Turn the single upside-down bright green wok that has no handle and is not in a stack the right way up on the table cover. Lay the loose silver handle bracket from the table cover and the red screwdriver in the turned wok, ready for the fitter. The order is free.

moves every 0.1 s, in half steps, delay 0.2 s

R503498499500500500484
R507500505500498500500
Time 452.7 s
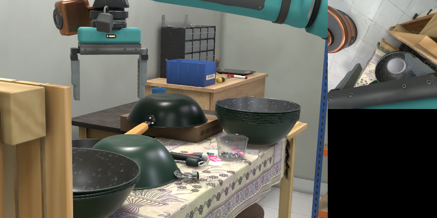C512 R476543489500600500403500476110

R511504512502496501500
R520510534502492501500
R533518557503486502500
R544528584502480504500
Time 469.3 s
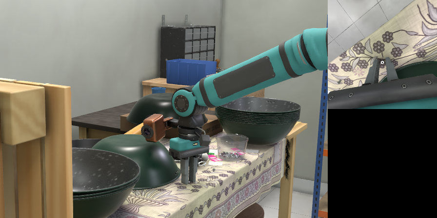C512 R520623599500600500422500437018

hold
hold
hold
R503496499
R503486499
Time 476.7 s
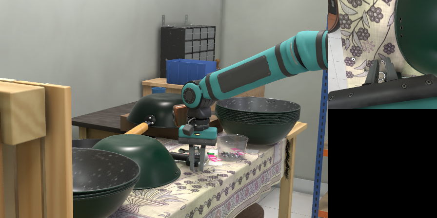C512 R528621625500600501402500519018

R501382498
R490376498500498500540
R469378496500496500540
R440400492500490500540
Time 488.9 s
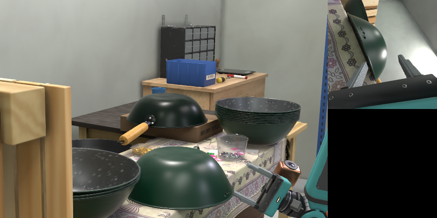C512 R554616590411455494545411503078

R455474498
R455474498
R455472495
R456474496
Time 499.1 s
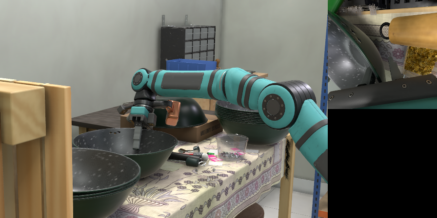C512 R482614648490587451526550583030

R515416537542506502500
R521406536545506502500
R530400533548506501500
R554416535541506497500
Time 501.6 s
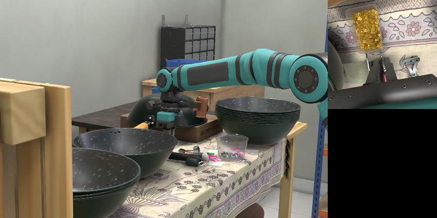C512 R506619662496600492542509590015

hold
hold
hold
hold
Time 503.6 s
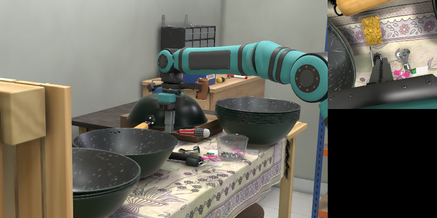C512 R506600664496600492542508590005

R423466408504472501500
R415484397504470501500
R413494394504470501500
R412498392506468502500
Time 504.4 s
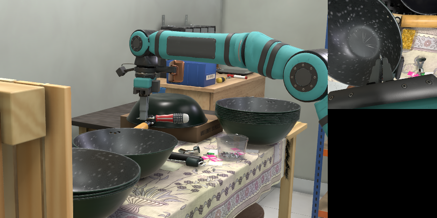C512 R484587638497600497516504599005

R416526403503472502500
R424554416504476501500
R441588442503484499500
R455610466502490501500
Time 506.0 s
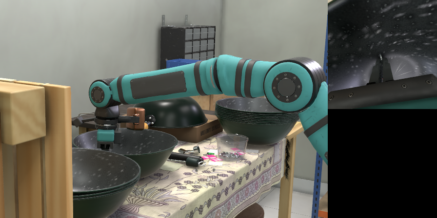C512 R459621614496600500491500600005

hold
R501496498
R503488499
R503476499
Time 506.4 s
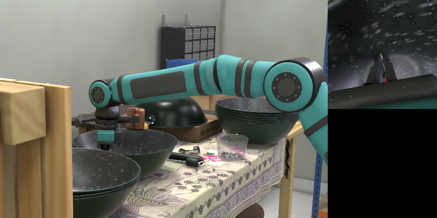C512 R459621614496600499491500600014

R509452501
R513424502
R518394505
R521374508
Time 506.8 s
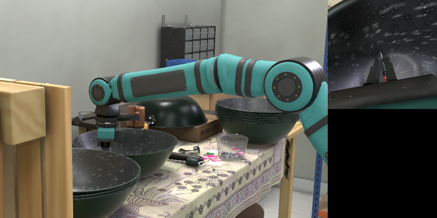C512 R459618614496600499491500600014

R535374520500504500532
R555384536500508500500
R578412556501512498500
R595446573501514498500
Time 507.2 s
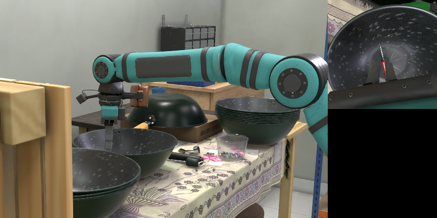C512 R462601616496600500491500600015

R604478585499516497500
R611494589499518497500
R613498590499520497500
R613500590501520498500
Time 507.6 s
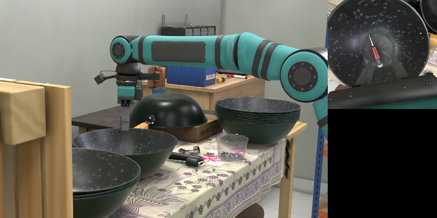C512 R475590626497600500499500600046

R612498592501518498500
R612498592501518498500
R612500592501518498500
R612500592501520498500
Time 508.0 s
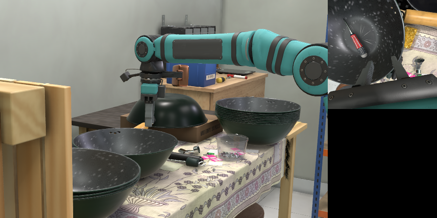C512 R493590641498600500509500600046

R613500590501520498500
R613500590499520497500
R608510587499518497500
R601528582499518497500
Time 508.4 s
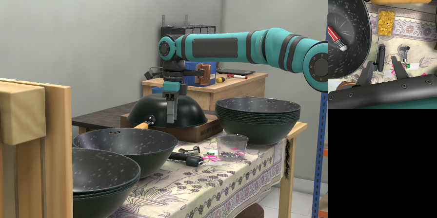C512 R511591656498600500520500598046

R581554566501514498500
R554582542
R527586521
R511574505
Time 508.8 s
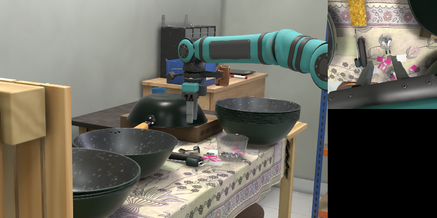C512 R527595670500600500530500596046

R504546501
R501522498
hold
R501500498
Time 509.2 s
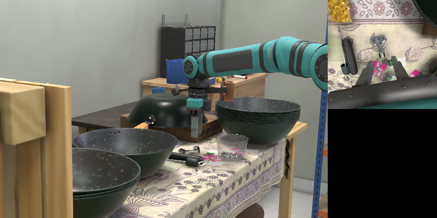C512 R530608673500600500531500595046

hold
hold
R503504499
R503514499
R503530499
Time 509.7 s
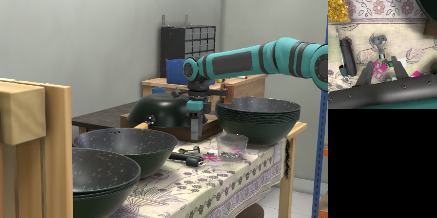C512 R530609673500600500531500595046

R501540498
R502544497
R502544497
R501538498
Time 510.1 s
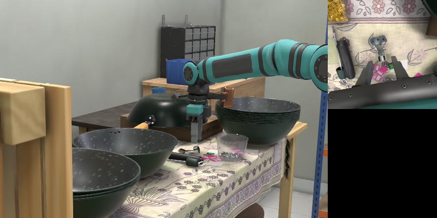C512 R530613673500600500531500595046

R501530498
hold
hold
hold
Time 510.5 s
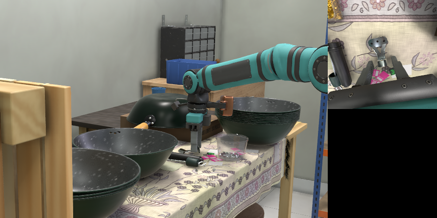C512 R530620673500600500531500595046

R503498499
hold
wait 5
R503498499500500500460
R503498499500500500460
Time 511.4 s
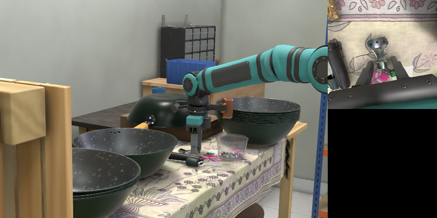C512 R530621673500600500531500595046

R503498499500500500460
R501496498500500500474
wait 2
R503490499
R503478499
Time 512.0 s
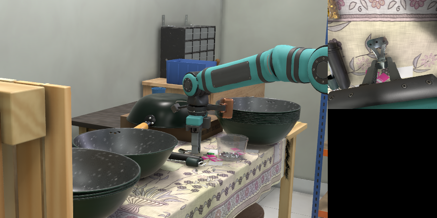C512 R530621673500600500531500595025

R503452499
R502420497
R502390497
R499368494
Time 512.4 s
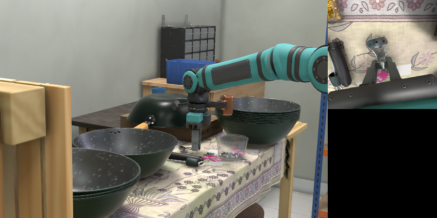C512 R530618673500600500531500595025

R486364485499496502500
R465374466499490502500
R438400445500482500500
R416434425500474500500
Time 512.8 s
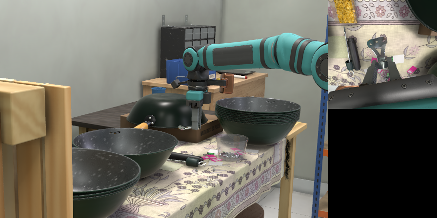C512 R529598672500600500530500595025

R399464413500470500500
R394484407500468500500
R392492406499468502500
R391496405499468502500
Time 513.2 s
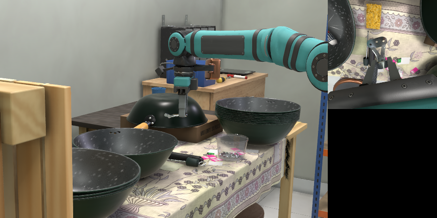C512 R515587660500600500517500599025

R391496405499468502500
R391496405500468500500
R394506407500468500500
R400524409499470502500
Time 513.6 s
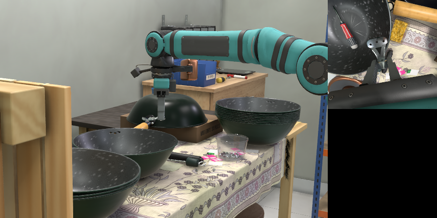C512 R498587645500600500499500600025

R416556425499474502500
R442590447499482502500
R467616470
R487626486
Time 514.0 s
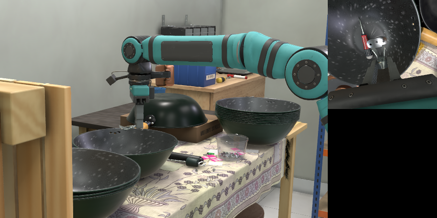C512 R482592632500600500483500598025

R499612494
R502588497
R502562497502500501500
R501544498
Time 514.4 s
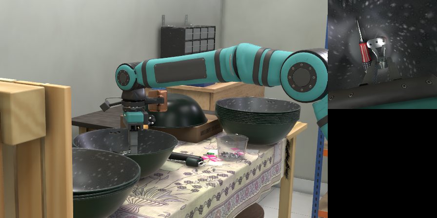C512 R479612629500600499480501598025

R503528499
hold
R503504499
hold
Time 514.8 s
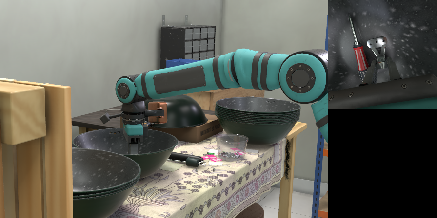C512 R479620629500600500480500598025

hold
R501496498500500500511
hold
hold
hold
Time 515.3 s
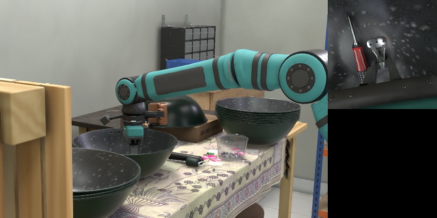C512 R479621629500600500480500598033

R503490499
R503476499
R503450499
R501418498
R501388498
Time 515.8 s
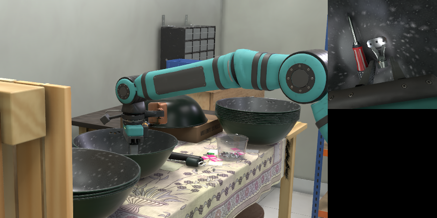C512 R479620629500600500480500598036

R504368498
R524370497500502500500
R556390497500508500500
R592424493500516500485
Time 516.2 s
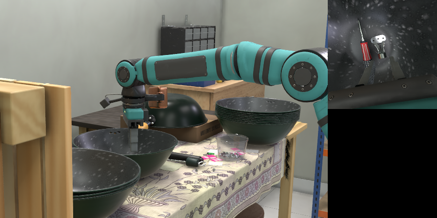C512 R479605629500600500480500598036

R621460494500522500500
R638488491500526500500
R647504492500526500500
R649508492500526500500
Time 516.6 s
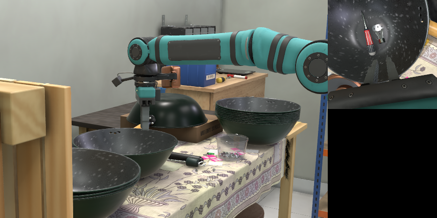C512 R490591629500600500487500599021

R649508492500526500500
R648508490500526500500
R648508490500526500500
R637524493501524498500
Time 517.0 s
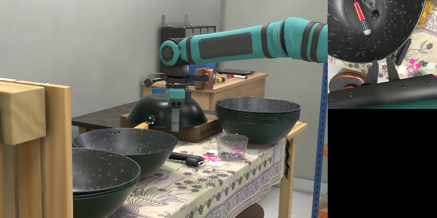C512 R513592628499600500501500600021

R618552494499522497500
R584586495499516497500
R548614497
R521620498
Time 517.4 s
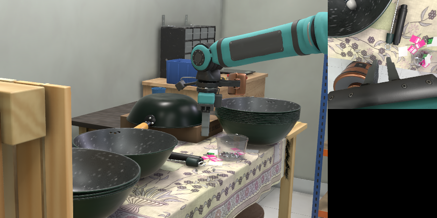C512 R536596627499600500515500599021

R508608498
R504584498
R502558497
R501534498
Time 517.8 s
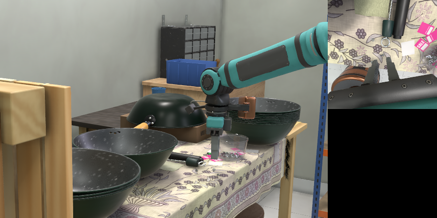C512 R541614627500600500519500598021

hold
hold
hold
R501498498
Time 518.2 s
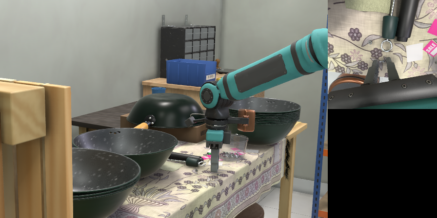C512 R541623626500600500519500598021

hold
hold
hold
R503496499500500500489
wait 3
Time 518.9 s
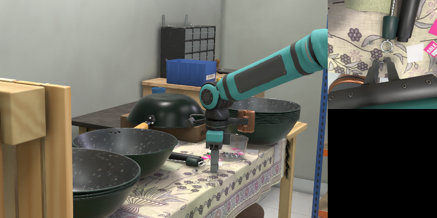C512 R541623626500600500519500598013

R501492498502500501497
R501482498502500501506
R494472488
R477464470
R457468443
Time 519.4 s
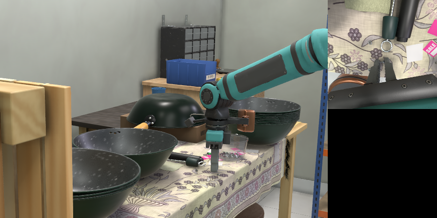C512 R541622626500600500519500598013

R438478421
R426488407
R420496401497500501500
R420498401
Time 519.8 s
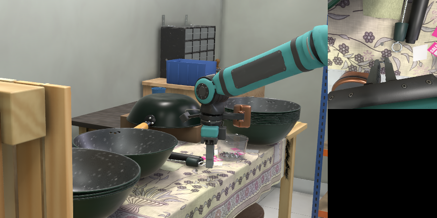C512 R536617620500600501519499598013

R425498404
R437502420
R455512442
R473524465
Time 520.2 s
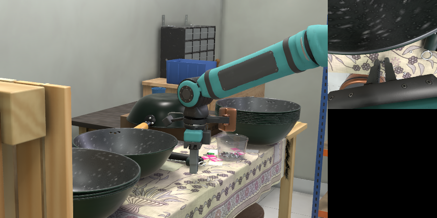C512 R523617604500600500519500598013

R488530482
R496524492
hold
R503504499
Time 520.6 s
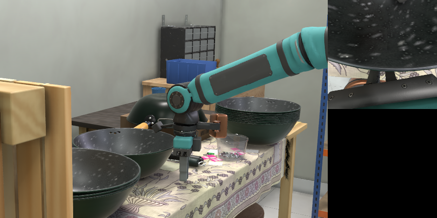C512 R517621596500600500519500598013

hold
hold
hold
R501496498502500501510
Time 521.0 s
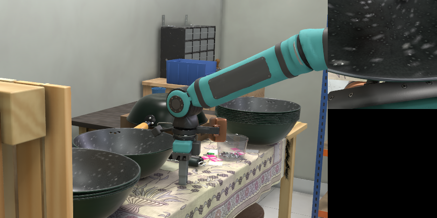C512 R516623596500600500519500598013

R501496498502500501509
hold
R503498499500500500500
R503496499
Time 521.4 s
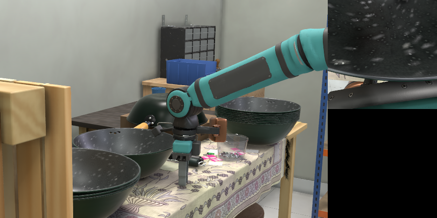C512 R516623596500600500519500598022

R503484499
R506472502500498500500
R526464515500492500500
R551468535500482500500
R579476557500472500500
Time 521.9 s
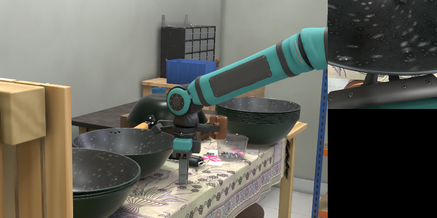C512 R517621596500600500518500598022

R601488572500464500500
R611494579500460500500
R609498578502460501500
R588508563503468499500
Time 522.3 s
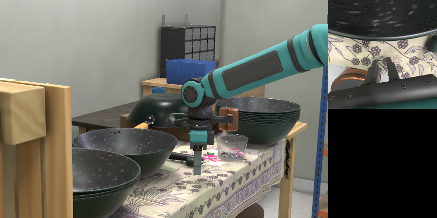C512 R529617606500600499503501600022

R564520544503478499496
R536528522501488498500
R518528510
R508518503
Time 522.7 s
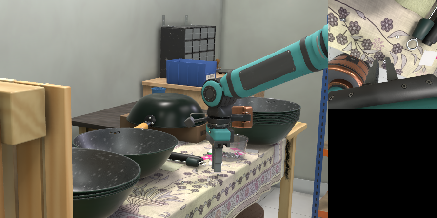C512 R542619616499600500486500599018

R503510499
hold
hold
hold
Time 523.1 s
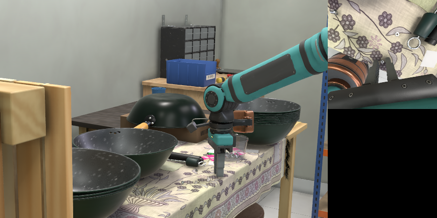C512 R544623616500600500484500599018

hold
hold
R501496498500500500489
hold
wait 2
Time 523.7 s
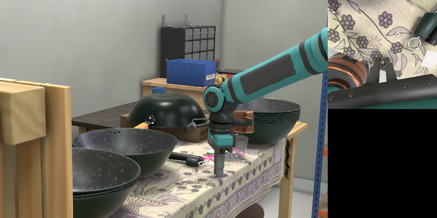C512 R543623616500600500485500599007

R503492499
R503482499
R493472493
R475466480
R449468465
